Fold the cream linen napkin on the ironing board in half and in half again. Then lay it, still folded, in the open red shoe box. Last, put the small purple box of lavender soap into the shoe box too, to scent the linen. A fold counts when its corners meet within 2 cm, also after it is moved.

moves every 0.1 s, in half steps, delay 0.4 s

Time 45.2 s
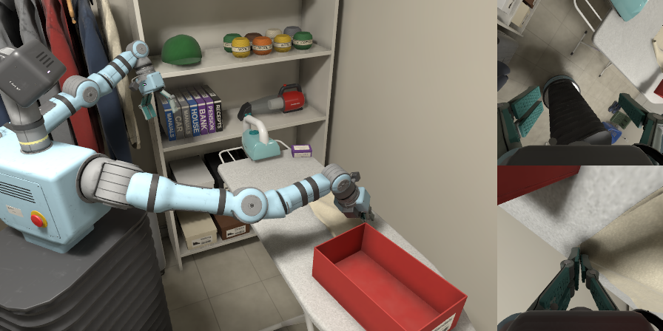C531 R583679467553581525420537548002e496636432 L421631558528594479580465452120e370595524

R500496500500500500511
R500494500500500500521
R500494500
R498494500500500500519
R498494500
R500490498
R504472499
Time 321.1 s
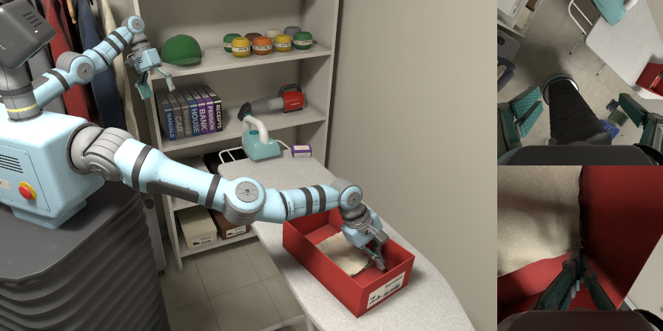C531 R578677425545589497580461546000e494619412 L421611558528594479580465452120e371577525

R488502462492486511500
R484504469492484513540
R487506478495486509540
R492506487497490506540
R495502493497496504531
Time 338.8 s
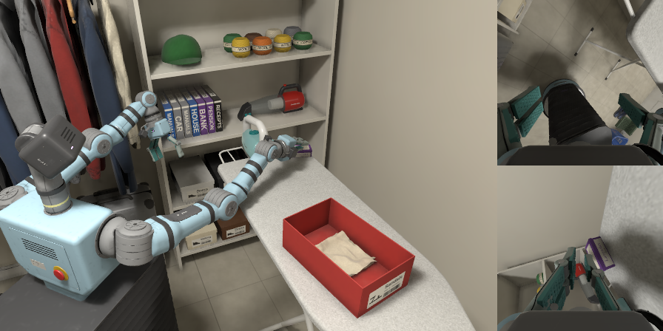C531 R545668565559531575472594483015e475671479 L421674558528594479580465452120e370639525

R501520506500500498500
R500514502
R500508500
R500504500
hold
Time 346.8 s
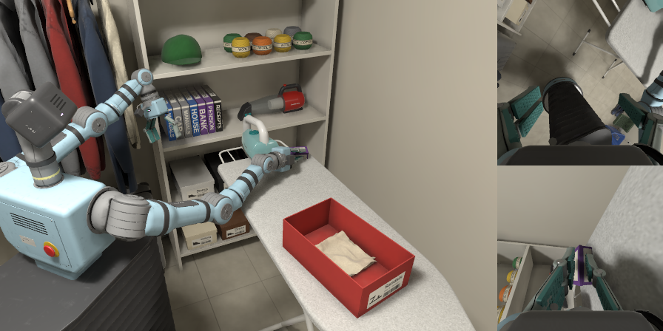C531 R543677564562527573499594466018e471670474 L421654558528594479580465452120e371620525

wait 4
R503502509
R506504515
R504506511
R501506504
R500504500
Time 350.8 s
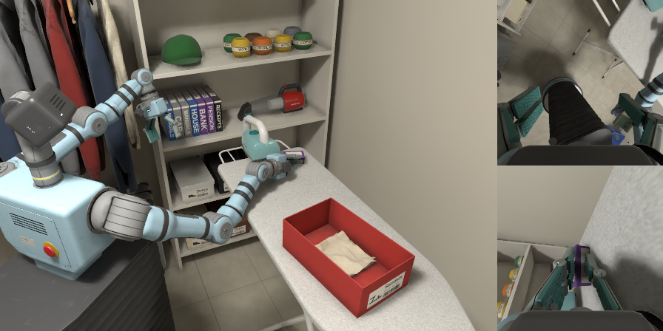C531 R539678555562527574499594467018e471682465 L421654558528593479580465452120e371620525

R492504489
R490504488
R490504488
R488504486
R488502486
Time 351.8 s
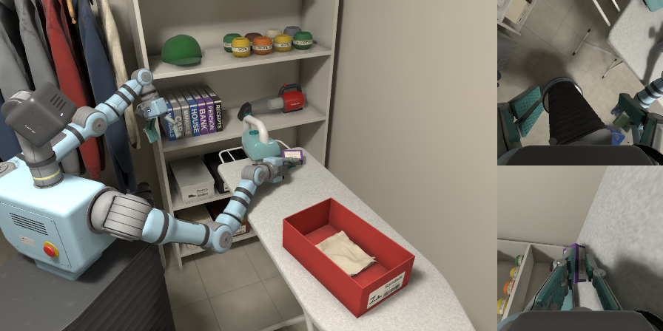C531 R535679549562527573499594466018e471686460 L421654558528594479580465452120e371620525

R490500486
R490500486
R490500488
hold
hold
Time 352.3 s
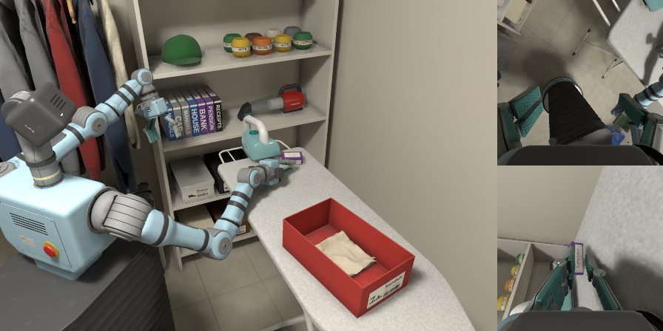C531 R532679546562527573499594466018e470689456 L421654558528594479580465452120e371620525

hold
hold
hold
hold
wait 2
R508488515498506500500
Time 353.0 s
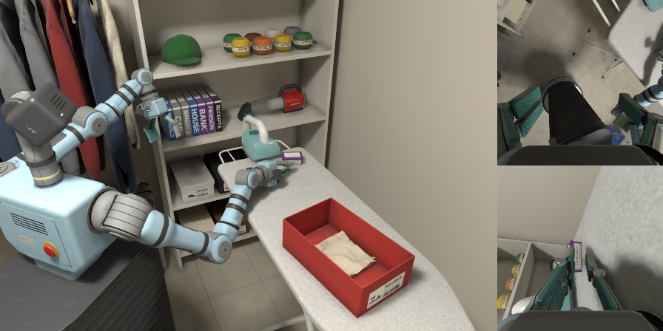C531 R530679544562527573499594466018e470690454 L421654558528594479580465452120e371620525

R517480533496510499500
R522486542494512499500
R522494542496512499500
R519498535498510498500
R512502526498508498500
R506504513500504500500
R503506507
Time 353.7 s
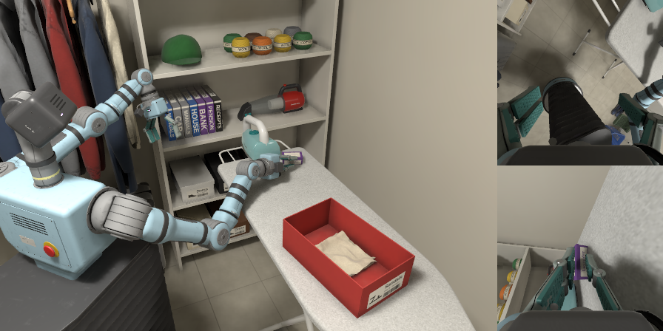C531 R534676551567529568497593463018e468686463 L421654558528594479580465452120e371620525

R502506502
R500506500
R498506500
hold
hold
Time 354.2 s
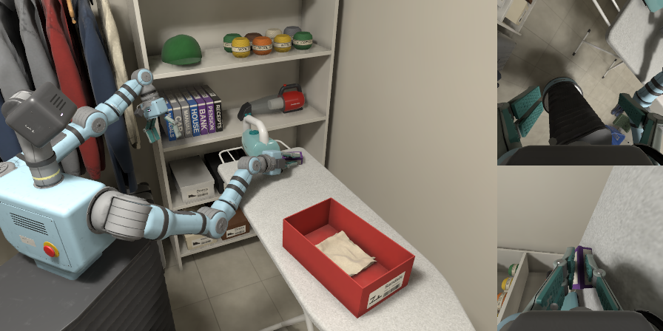C531 R537678556570529565496593463018e467681470 L421654558528594479580465452120e371620525

R498502498
R497502495
R495504491
R494504489
R494502487
R494502487
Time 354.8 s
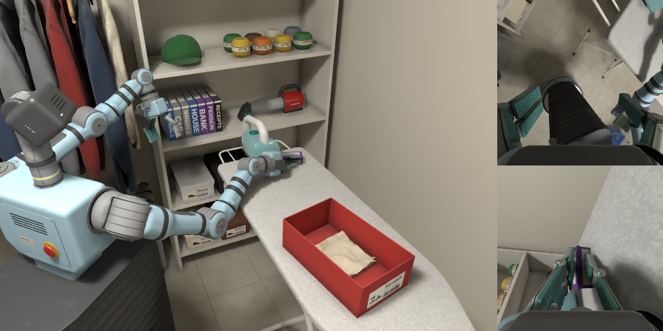C531 R537678556570529565496593464018e466681470 L421654558528594479580465452120e371620525

R492504487
R492504487
R492502489
R492502489
R490502486
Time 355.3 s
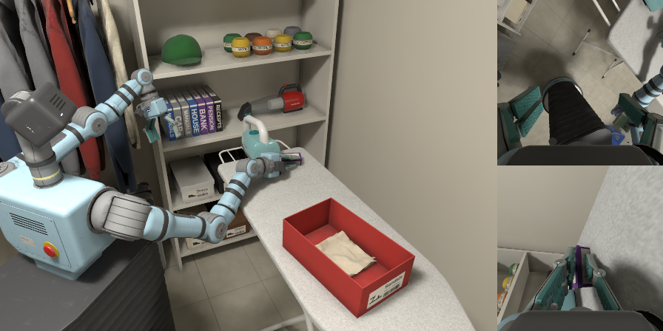C531 R535678553570529565496593464018e466684467 L421654558528593479580465452120e371620525

R492502487
R492504489
R494502489
R495502491
R497502493
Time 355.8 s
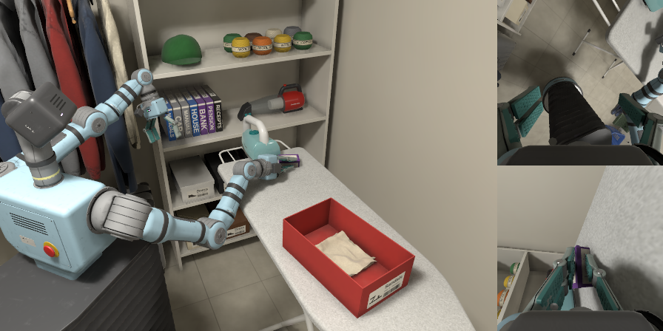C531 R533678550570529565496593464018e466687464 L421654558528593479580465452120e371620525

hold
hold
hold
hold
R499502496
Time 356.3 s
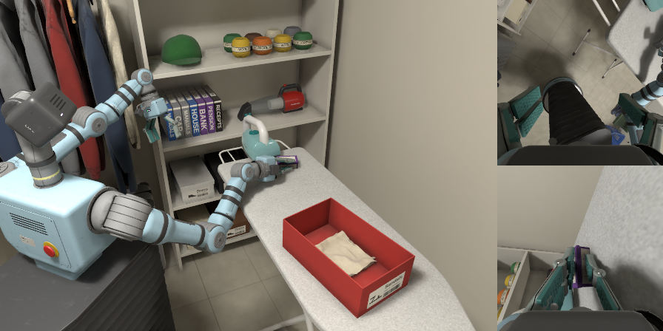C531 R531678548570529565496593464018e466689462 L421654558528594479580465452120e371620525

R495502493
R494504489
R492502489
R492502489
R492502489
R492502487
R492502487
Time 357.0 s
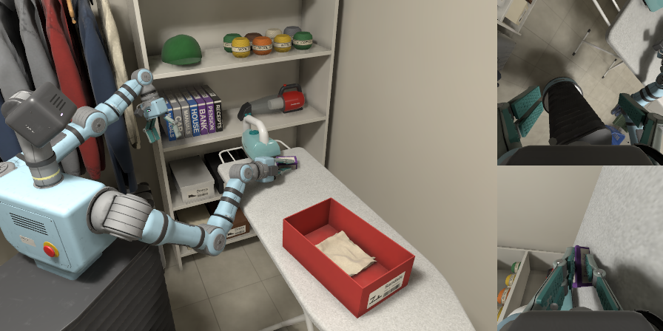C531 R530678546570529565496593464018e465690461 L421654558528594479580465452120e371620525

R492504487
R492504489
R490502488
R490502486
R492502487
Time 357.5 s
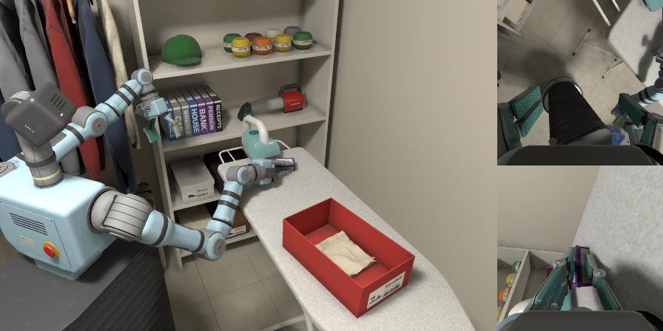C531 R528678542570529565496593464018e465692458 L421654558528593479580465452120e371620525

R492502487
R492502487
R494502489
R493504491
hold
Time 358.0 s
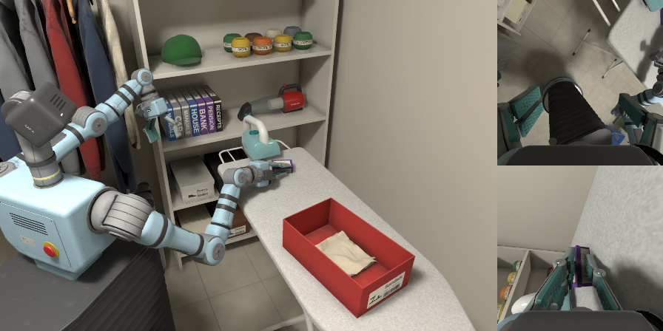C531 R525678539570529565496593464018e465694455 L421654558528593479580465452120e371620525

hold
hold
R500494498
R500484500496498501500
R501474504489490506500
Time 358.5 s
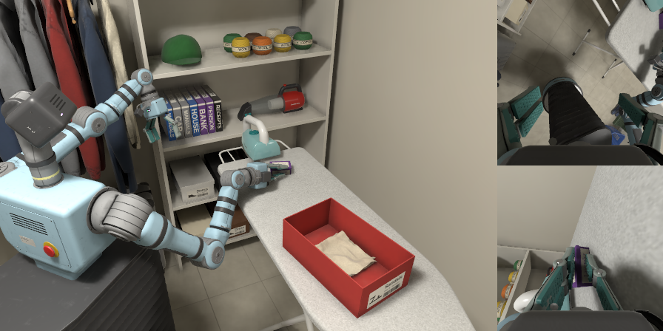C531 R524678537570528565496593464018e464695453 L421654558528594479580465452120e371620525

R501470508480480511500
R501466508476476515500
R501466508478474515504
R501466510478474515500
R501468510478472515512
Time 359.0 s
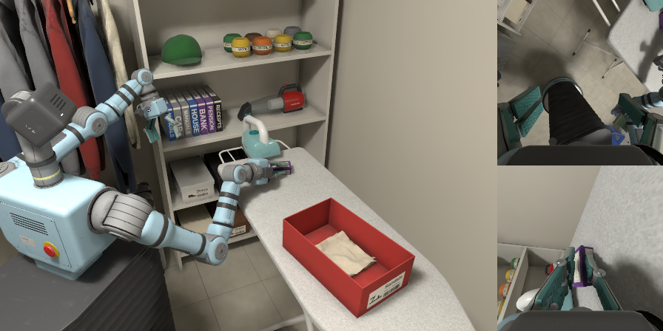C531 R524676537568532566495592460018e467693454 L421654558528594479580465452120e371620525

R501478510478472515500
R501488508480472515509
R503494509482472513500
R502496510482470513510
R502498510484470514500
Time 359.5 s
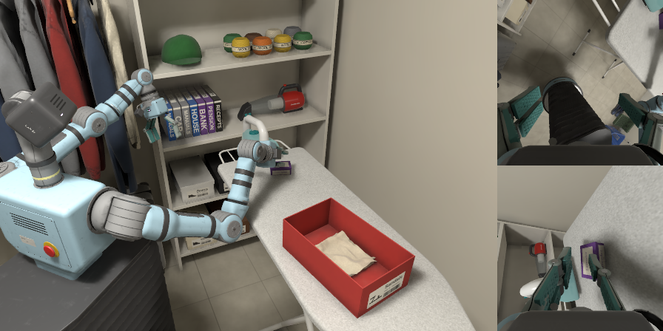C531 R524667540546555570496580440030e478677461 L421654558528594479580465452120e371620525

R501498510484472514510
R502498510484472514500
R501498510484468510512
R499498504490452482500
R500498500497436453515
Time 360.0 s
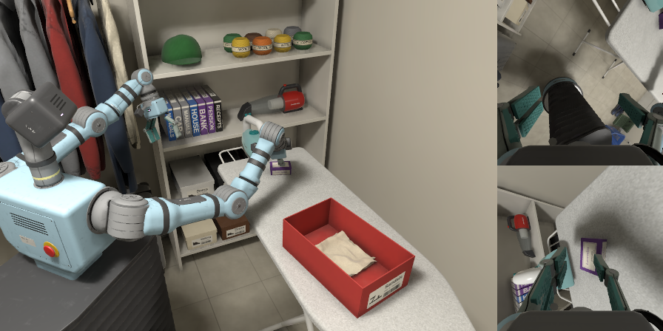C531 R525666543518572568504568427048e483660467 L421654558528594479580465452120e371620525

R502498500501426439500
R500500500501424437516
R500500500501426439500
R502500502501424439516
R500500502501424439500
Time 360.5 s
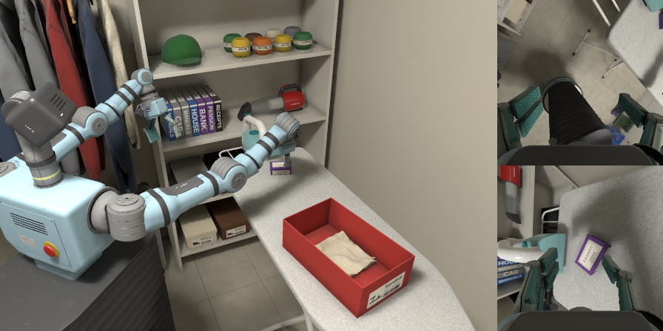C531 R525665545498579562549555432080e483640472 L421654558528594479580465452120e371620525

R500500500500428443500
R500500498499454464500
hold
hold
hold
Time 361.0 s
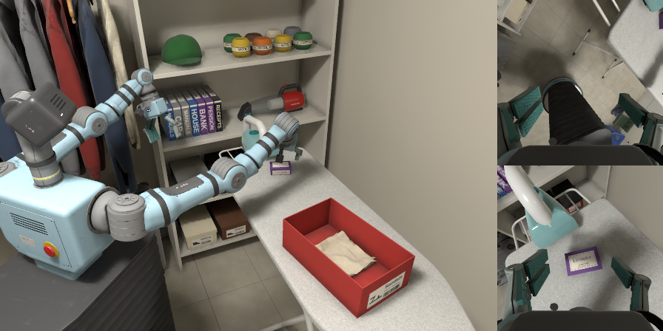C531 R525665545499579562599510489103e483640472 L421654558528594479580465452120e371620525

hold
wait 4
R499526506
R498552512500500500497
R500558512
R501548508502500500494
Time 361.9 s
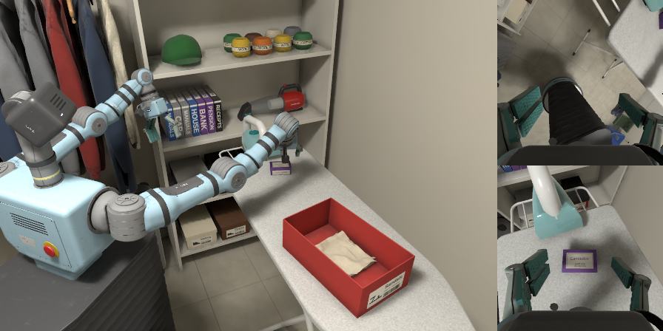C531 R525665545499579561600500502103e482640472 L421654558528594479580465452120e371620525

R499532504
R500518502
R500508500
hold
hold
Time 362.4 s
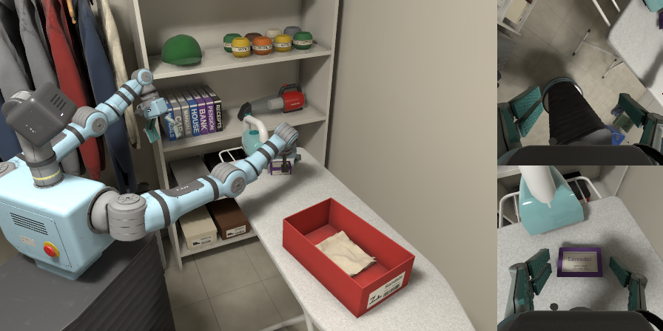C531 R525676547499579561600500502095e482645473 L421654558528594479580465452120e371620525

R500500500500500500489
hold
hold
hold
R498498500500500500487
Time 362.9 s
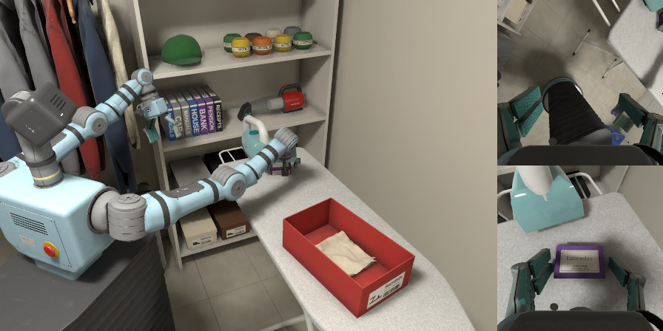C531 R525679547499579562600500502096e482647472 L421654558528594479580465452120e371620525

hold
hold
hold
hold
hold
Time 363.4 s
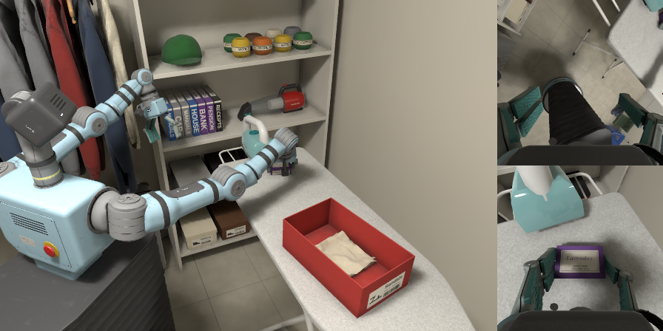C531 R525679547499579562600500502074e482647472 L421654558528594479580465452120e371620525

R500496500 L500496500
R500488500e500488500 L500486500e500482498
R500474500e500474500 L498472500e500472500
R500460498e500462500 L498460500e500460500
R498448498e500454502 L500452500e498448498
R498442500e500448502 L500446500e499442496
R498448500e500450502 L500448500e498446498
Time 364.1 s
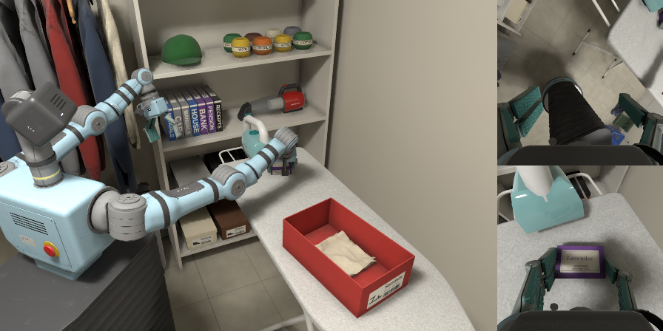C531 R525678547499579562600500502075e482646472 L421654558528594479580465452120e371618525

R500458498e500456500 L500456500e500456500
R500458500e500458500 L500456502e500458500
R500454500e500454500 L500454500e500454500
R498452500e500454502 L500454500e500454500
R498452498e500454500 L500454500e500456500
